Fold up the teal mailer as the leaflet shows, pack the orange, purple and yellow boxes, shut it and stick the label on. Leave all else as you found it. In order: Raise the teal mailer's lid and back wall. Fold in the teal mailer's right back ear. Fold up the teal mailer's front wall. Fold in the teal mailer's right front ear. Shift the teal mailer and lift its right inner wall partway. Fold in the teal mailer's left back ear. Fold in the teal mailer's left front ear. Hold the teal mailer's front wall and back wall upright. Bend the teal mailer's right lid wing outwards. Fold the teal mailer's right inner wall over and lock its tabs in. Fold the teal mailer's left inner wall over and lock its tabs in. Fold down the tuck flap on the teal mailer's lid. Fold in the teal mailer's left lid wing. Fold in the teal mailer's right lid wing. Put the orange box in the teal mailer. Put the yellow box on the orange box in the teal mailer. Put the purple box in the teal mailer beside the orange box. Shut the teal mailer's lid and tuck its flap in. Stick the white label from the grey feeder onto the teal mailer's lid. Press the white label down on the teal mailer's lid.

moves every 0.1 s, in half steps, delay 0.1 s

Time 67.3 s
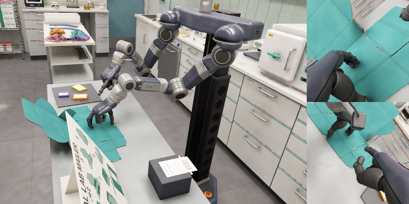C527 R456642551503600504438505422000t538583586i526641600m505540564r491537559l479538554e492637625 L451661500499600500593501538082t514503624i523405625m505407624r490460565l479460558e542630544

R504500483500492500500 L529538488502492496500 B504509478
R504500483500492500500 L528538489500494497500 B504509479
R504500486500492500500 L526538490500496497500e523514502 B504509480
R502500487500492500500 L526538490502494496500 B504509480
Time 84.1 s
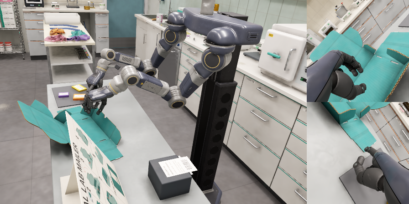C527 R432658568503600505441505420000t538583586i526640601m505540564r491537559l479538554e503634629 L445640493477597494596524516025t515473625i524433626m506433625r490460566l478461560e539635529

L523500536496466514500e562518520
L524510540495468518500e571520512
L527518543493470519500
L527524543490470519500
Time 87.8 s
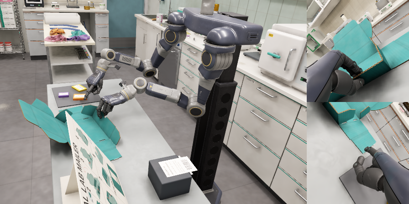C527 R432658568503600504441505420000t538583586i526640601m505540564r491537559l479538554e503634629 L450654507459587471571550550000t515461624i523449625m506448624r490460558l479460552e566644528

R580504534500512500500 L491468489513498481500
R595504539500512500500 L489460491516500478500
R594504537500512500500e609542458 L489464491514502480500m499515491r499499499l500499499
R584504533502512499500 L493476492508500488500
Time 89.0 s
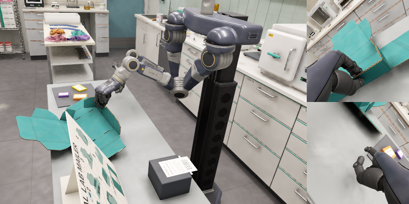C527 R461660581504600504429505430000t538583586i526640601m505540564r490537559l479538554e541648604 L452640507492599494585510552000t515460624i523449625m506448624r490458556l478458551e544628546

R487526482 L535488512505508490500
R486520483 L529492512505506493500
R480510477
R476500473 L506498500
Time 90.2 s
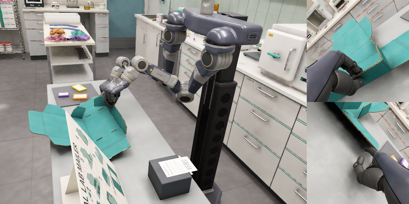C527 R448667568499600499429498429000t538583586i526640601m505540564r491537559l479538554e530646618 L462642511489599492587514547000t515460623i524449625m505448624r490457556l478458551e556635543

R497502497488500513500i500501499 L528538510485500529500e584554387
R497502497489500512500 L522536510487502527500e564542367
Ri500502499 L519534507489502523500e540526372
L517530507492500518500e521512399
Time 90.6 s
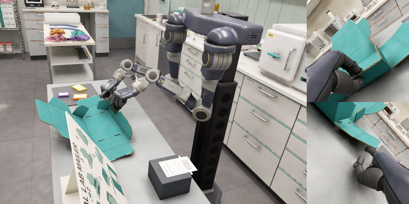C527 R448668567490599489430485430000t538583586i526640601m505540564r491537559l479538554e539648606 L466649513467592481581538544000t515460623i524449625m505448624r490457556l478458551e574647518

R501498502 L512522505493500514500
L508516503497500508500i493522488
Ri499500500
Ri499501499 L503502500500500500500
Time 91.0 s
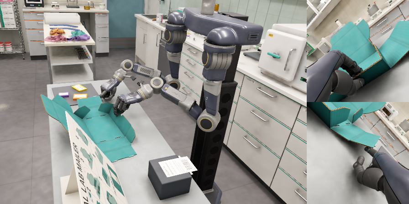C527 R447667567489599489430485430000t538583586i526641600m505540564r491537559l479538554e540648606 L468654514457587477576549542000t515460623i524449626m505449624r490457556l478458551e577648502

Ri500502497
Ri501504494
Ri502504494
Ri502502497 L503500500
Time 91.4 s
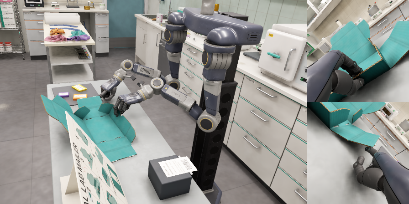C527 R447667567489599489430485430000t538583586i526642598m505540564r491537559l479538554e540648606 L468655514456587476576550542000t515460623i524449626m505449624r490457556l478458551e577648501

R503496500i501498503
R506494500i500494507
Ri499495506
Ri498495506 Lt503465481i493523487m500513493
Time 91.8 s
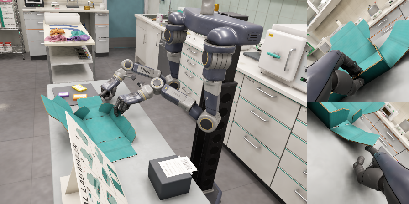C527 R448667567489599489430485430000t538583586i527641599m505540564r490537559l479538554e540648605 L468655514456587476576550542000t515460623i524449626m505449624r490457556l478458551e577648501

Ri497496505
Ri498499502
Ri499503497
Ri502505495 Lm498512494
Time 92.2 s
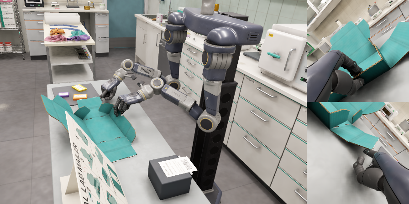C527 R448667567489599489430485430000t538583586i524636606m505540564r490537559l479538554e540648605 L468655514456587476576550542000t515460623i524449625m507449624r490457556l478458551e577648501

R503494500503498497500i503505495
R506474495511494491500i505505494
R508456488518490484500i505505494
R505448485520484483500i504505494
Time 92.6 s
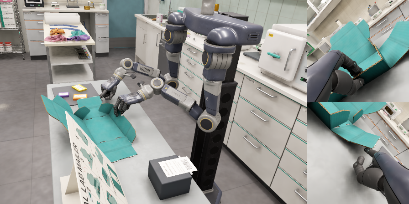C527 R448665567493599493431490428000t538583586i526640601m505540564r491537559l479538554e535647613 L469655514456587476576550542000t515460623i524449625m507449624r490457556l478458551e577648501

R500446482517480486500i501505494
R493450477509474492500i498505494
R488456474503470497500i495505493
R485462471500468500500i493504494
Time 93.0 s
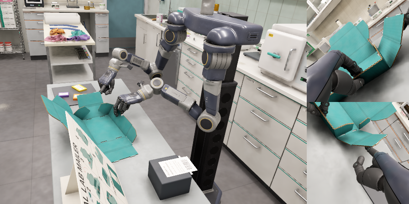C527 R448654563503600505442505418000t538583586i529645595m505540564r490537559l479538554e510638629 L468655514457587476576550542000t515460624i524449625m507449624r490457556l478458551e577648501

R485466468499468498500i494502496
R488472465497468500500i499501498
R494480460498468501500i505500500
R500486452498468501500i512501499e454470487
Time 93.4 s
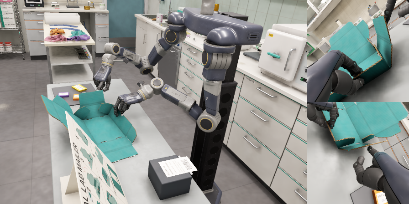C527 R445647556502600505464506407000t538583586i520646594m505540564r491537559l479538554e496630629 L468655514457587476576550542000t515461624i524449625m507449624r490457556l478458551e577648501

R505490454500472500500i513502497
R506496473i513502496
R505498490498496501500i508501497
Ri500499501
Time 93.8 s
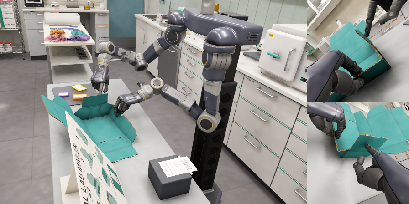C527 R445645548501600506482506402000t538583586i533646593m505540564r491537559l479538554e488625626 L468655514457587476576549542000t515461624i524449625m507449624r490457556l478458551e577648501

R501502513500502500500i490496505
R495510546500508500500i487490511
R495518576500512500500i487489512
R507526584500516500500i488492508
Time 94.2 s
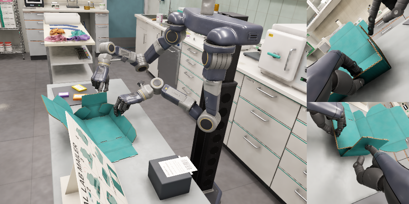C527 R444646552501600505479505402000t538583586i526642599m505540564r491537559l479538554e491626628 L468655514456587476576549542000t515461624i524449625m507449624r490457556l478458551e577648501

R522522574501520502500i497498502
R535488552503520500500i505504497
R536452529502518499500i509505495e516498518
R532430506502514499500i506504496
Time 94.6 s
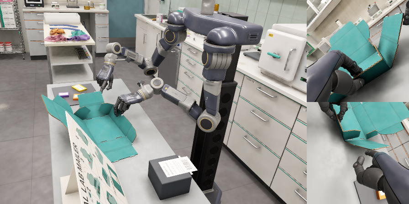C527 R448648568502600504466505406000t538583586i519636605m505540564r491537559l479538554e504633633 L468655514457587476576549542000t515461624i524449625m507449624r490457556l478458551e577648501

R526428493502510499500i503503497
R515456492i502505494
R506486498
Ri501502497
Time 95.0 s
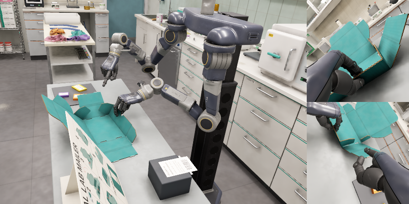C527 R453635568502600505459505409000t538583586i526640601m505540564r491537559l479538554e500629635 L468655514457587476576549542000t515461624i524449625m507449624r490457556l478458551e577648501

Ri500503497
L498498501500502497500
L489486512505504490500
Ri500500499 L480478523509504486500e478498575
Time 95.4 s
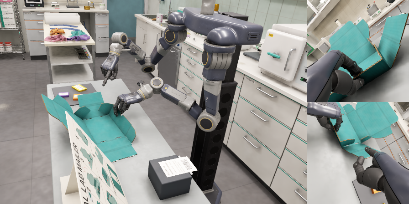C527 R453635568503600505459505409000t538583586i526642599m505540564r490537559l479538554e500629636 L468654515458588477578548541000t515461624i524449625m507449625r490457556l478458551e577648502

L479482531506506492500e475496556
L482496534500508500500e484498524
Ri501503497 L489514536494508511500e499502493
L497522530492506515500e507502475
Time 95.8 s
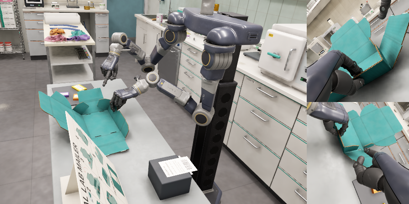C527 R453635569503600505459505409000t538583586i526639602m505540564r491537559l479538554e500629636 L463652522461590481581544539000t515461624i524449625m507449625r490457556l478458551e573647514

L502514517496504511500
Ri500501499
L502502499500500500500
hold
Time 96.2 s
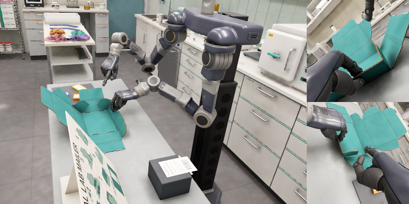C527 R453635568503600505459505409000t538583586i527642599m505540564r491537559l479538554e500629635 L463654525454587479579550536000t515461624i524449625m507449625r490457556l478458551e574648510

Rt499477524i498480517m500499524r500503507l500501505 Lt503476489i496516492m499508496
Rt477436538i497452526m500526557 Lt500494498i499504498m500502499
Ri498454522m501537556 Lt500501500i501499500m500499500
Rt480459514i499467509 Lt501502500i502498500m500498500
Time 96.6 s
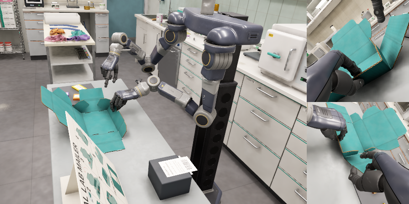C527 R453635568503600505459505409018t529545618i524609621m505548608r491540565l479539559e500629636 L463655525455587479579550536000t514462624i522448625m507448625r490457556l478458551e574648510

Rt492484502i500482502 L502500499t501503500i501497500m500497500
Rt498495500i500487500 L502500499t500505500i500493500m500494500r500500501l500500501
Rt500497500i500488500 Lt500513500i500484500m500485500r500500503l500502504
Rt500493500i499500500m500499500 Lt500520500i500483500m499480500r500501503l500501503
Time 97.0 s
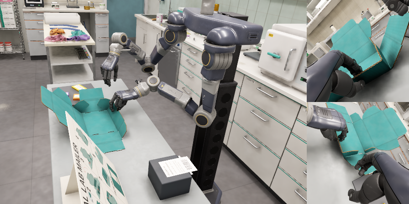C527 R453635568503600505459505409045t515518624i524582625m506575625r491540565l479539559e500629635 L463655525455587479579550536009t515466624i524443625m507443625r490457557l478458551e574648511

Rt501508499i499495500m500494499r500500499l500501499 Lt500525500i500476500m499475500r500502506l501501504
Rt500503500i500495500m500500501r500500501l500501500 Lt500526500i500474500m499474500r500501504l501500502
Rt501514498i500491499m500495499r500500499l500500499 Li500479500m500481500r500500504l501502504
Rt499498501i500498500m500503501r499500500 Lt500509500m500490500r500500502
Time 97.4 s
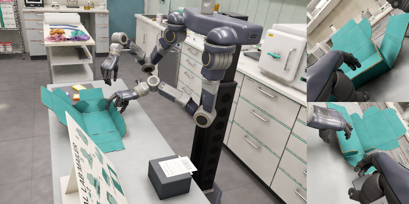C527 R453635568503600505459505409038t516521624i523575625m506572625r491540566l478540559e500629636 L463655525455587479579550536069t515496624i524412626m506412625r490459562l478460556e574648510

Rm500503500r500500501l500500501 Lr500500502l501501503
Rr500500501 Lr500500502
Rt500498500
Lr500501501l500500501
R496496493498502501500 L504496499
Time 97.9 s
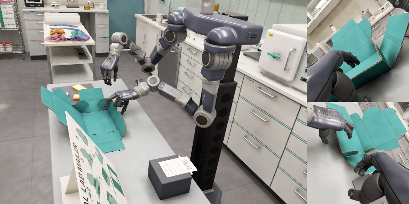C527 R453635568503600505459505409040t515519625i523574625m507575625r490540566l478539560e500629636 L463655525455587479579550536080t515501624i524406626m507406625r490459565l479461559e574648510

R476490479497506503500 L508488501
R458484465497510503500 L514474504
R452480454497512503500 L522458504502502499500
R457480445495512504500 L524450497502506496500
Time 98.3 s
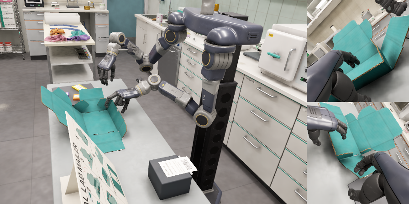C527 R448633564502600503455504411040t515519625i523575625m507575625r490540566l478539560e496627634 L464652525455587479579550536080t515501624i524406626m507406625r490460566l479461560e574648510

R469484428495512504500 L519458473501516489500
R487490413497508503500e456478459 L510472451500524482500
R508498400498504501500e459482453 L504480441500528482500
R520508395e467488444 L502482442500530482500
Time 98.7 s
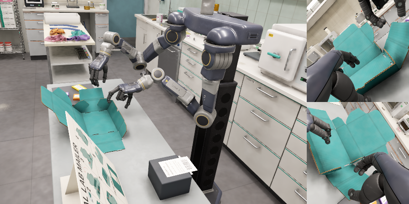C527 R440630549501600500448501415040t515519625i523575625m506575625r490540566l478539560e485622626 L468644521460591485586542527080t515501624i524406626m506406625r490460566l479461560e574648509

R522522398e477496440 L502482445501530480500e468496528
R518538405e487502442 L502484445501528480500e451492538
R511560419e498510452 L502484445500530482500
R504576435500500500500 L501484446500530482500
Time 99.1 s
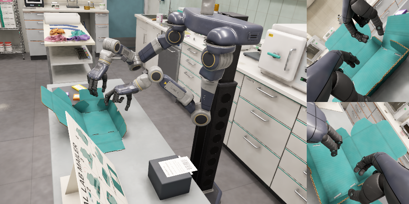C527 R444635526501600501447501415040t515519624i523575625m506575625r490540566l478539560e480620613 L468640508472596493596529507080t515501624i524406626m506406625r490460566l479461560e568647515

R502582456 L501484446500530482500
R502580475 L501484446499530480500
R502574490 L501484446499530480500
R503562500 L501484446501528480500
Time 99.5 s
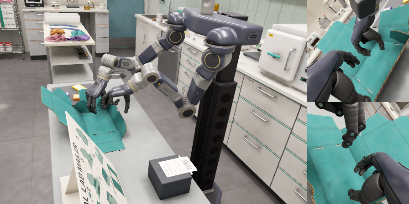C527 R444653516501600501447502415040t515519624i523575625m506575625r490540566l478539560e483625607 L468637496485599498598515485080t515501624i524406626m506406625r490460566l479461560e548642522

R501546502 L501484446501528480500
R501530502 L502486453500526484500
Ri501501500 L502492472499514490500
hold
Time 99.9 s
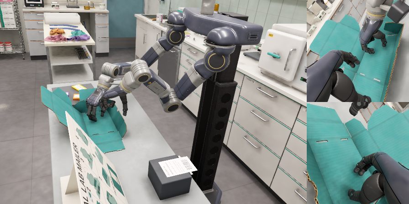C527 R444661515500600500448500415040t515519624i523573625m506574625r490540566l478539560e486628607 L469634485498600500593501465080t515501624i524406626m506406625r490460566l479461560e529633516

L499500498500500500500
hold
R504520502i500501501
Ri500502501
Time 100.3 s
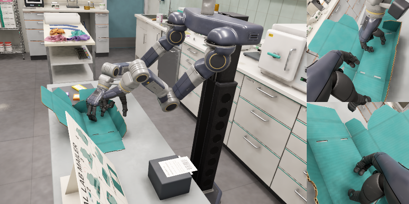C527 R444661515500600500447500415040t515519624i524573625m507574625r490540566l478539560e486628607 L469634484500600500593500463080t515501624i524406626m506406625r490460566l479461560e528632515

hold
L498500501
Rt500502500m499501501 L497502503
Ri501503500
hold
Rm500501501
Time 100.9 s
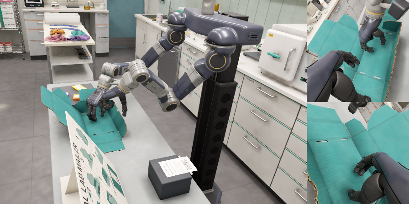C527 R444661515500600500448500415040t515519624i524574625m506574625r490540566l478539560e486629607 L469634484500600500593500463080t515501624i524406626m506406625r490460566l479461560e528632515

Ri501503501 Lt500503500i497502500m498496500r500504499l502503501
Lt501515497i497516500m498484498r500502494l501500506
Lt502520495i499515501m498483498r500501493l501499507
Rt500503501 Lt503521493i502517500m500483497r500500494l501499507
Lt502518492i502517498m500483495l501500505
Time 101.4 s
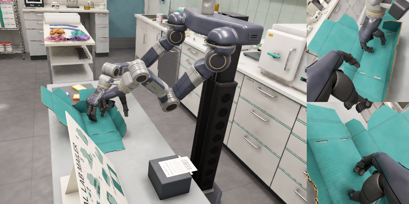C527 R444661515500600500448500415040t515518624i524574626m506574625r490540566l478539560e486629607 L469634484500600500593500463094t516514622i521418626m505392624r490462561l479462565e528632515

Ri500503500 Li501517497m500483494l501501504
Li499516496m500484493l501501504
Rt500502500i499502500 Li499515495m500485492l502501504
R503522503 Li498515494m500488493l502500504
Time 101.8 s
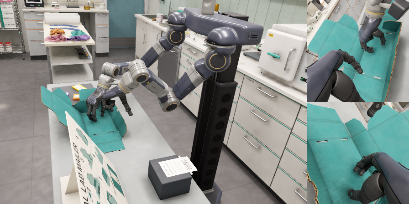C527 R444661515500600500448500415041t515519625i524576626m506574625r490540566l478539560e486628607 L469634484500600500593500463096t518529616i523439623m505371618r490462559l479463570e528632515

Ri499500500m501501500 Li498514493m500491495l502500504
Rt500503499 Li498514491m500494496l501500504
Ri500499500 Li498513491m500495497l501500504
Li499510491m500495497l502500504
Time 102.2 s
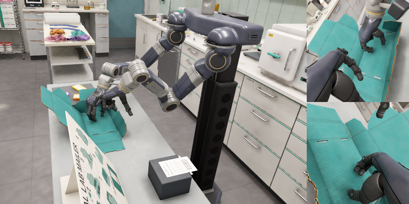C527 R444661515500600500448500415041t515519625i524576625m506574625r490540566l478539560e486628607 L469634484500600500593500463096t518529616i520458614m505358610r490462559l480464574e528632515

Rt501503500 L500500497i499506493m500496498l502500504
Ri500498500 L495512470498502494500i500503494m500496497l502500504
L485530431492506485500i500502495m500496496l501499504e470480465
Rm500501501 L481542408490508479500i500502495m500496496l501499504
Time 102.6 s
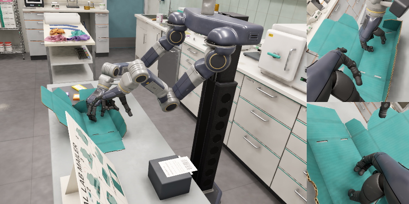C527 R444661515500600500448500415041t515519624i524576625m507574625r490540566l478539560e486629607 L468635482502600499593498462096t518529616i519468604m505352606r490462559l480464580e527631514

Ri499497500 L480544404490508479500i500502495m500497497l501499504
Rt500504500 L481542405490508479500i500501495l501499504
Ri499497500m499502501 L481542408489508481500i500501495m500499499l501499504
L480544414489508481500i500500495l501499504
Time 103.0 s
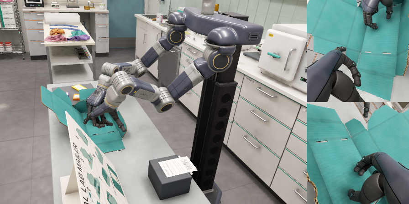C527 R444661515500600500448500415041t515518624i524576625m507574625r490540566l478539560e486628607 L465644461518598492588480457096t518529616i519470597m504348602r490462559l481463586e519625501

Rt501505500 L482546425490508482500i500500495l500499504
Ri500496500 L492538470492504488500i500500495m500499500l500499504
L505524524i500500495l499499504
Rm500503501 L520500554497496500500i500500495
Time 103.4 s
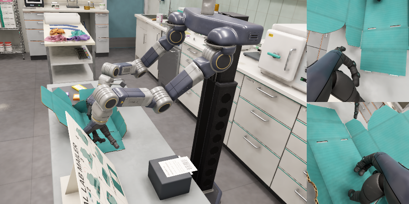C527 R444661515500600500448500415041t514518625i523575625m506574625r490540566l478539560e486628607 L462654446530594485583466455096t518529615i519470590m504347602r490462559l481462591e516620490

L532478557498490501500i500500495e517526546
Rt501506499 L530472559500486500500i500499495m503500499
L524474564502482499500i500499495m510498496
Rt502506499i500496499 L518478566500480497500i500499495m513497495
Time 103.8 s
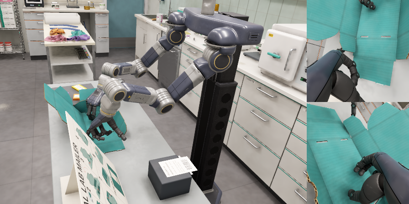C527 R444661515500600500447500415041t515518625i524575626m506574625r490540566l478539560e486628607 L468651457530594486586467462096t518529615i519470584m500347603r490462559l480461594e521626500

Rt502507499 L514484568500480497500i500499496m512497496
Rm501503500 L510494566502482499500i500498496m507498498
Ri500499500m501502501 L506500561502482499500i500498496m499500501
Ri500502501 L499504554502484499500i500498496m491502503
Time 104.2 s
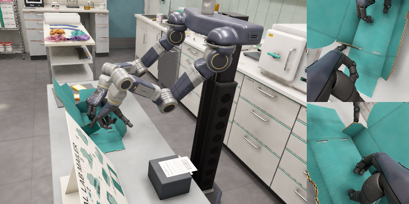C527 R444661515500600500448500415039t515519624i524572625m506575625r490540566l478539560e486628607 L471647472533594491591466476096t518529615i519468578m512345599r490462559l480461594e525630509

Rt501506500i500503501m500501501 L493506546500488500500i500498496m486504505
L492512542500488500500i500498496m487505505
Ri500504500m500500501 L490516538502488499500i501498496m490504503
L489518533502488499500i501498497m499501500
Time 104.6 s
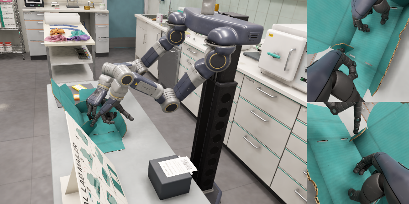C527 R444661515500600500448500415039t515520624i524572625m507576625r490540566l478539560e486628607 L470648483534594495593466487096t518529615i519466572m497349605r490462559l480461594e529633515

Ri500504500 L490520528500490500500i501497496m510496495e511504519
Ri500503501m500499501 L490520522500492500500i500497497m513492491
L490518519500492500500i500497497m513490488
L489518515500494500500i500497497m514493491
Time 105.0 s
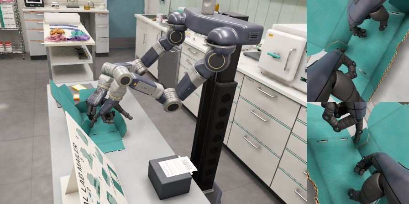C527 R444661515500600500448500415040t515519624i524575625m507576625r490540566l478539560e486628607 L468653490534594498594466494096t518529615i520462567m502348602r490462559l480461594e532634518

L489518512500494500500i500497497m511499498
Ri500502500 L488516511500494500500m504504506
L487514509501494502500m492508512
Rm499499501 L490510504m486510513
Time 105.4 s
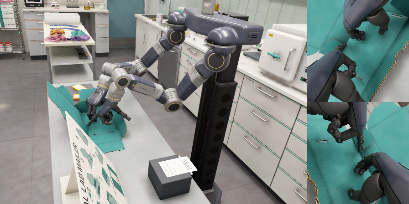C527 R444661515500600500448500415040t515519624i524574626m507575625r490540566l478539560e486628607 L466656493534594499594466499096t518529615i520458564m516343596r490462559l480461594e533634520

L497506500500498500500m486509511
Rt500506500m499498501 Lm487503503
Lm487496493
Ri501500500m500498501 Lm490495493
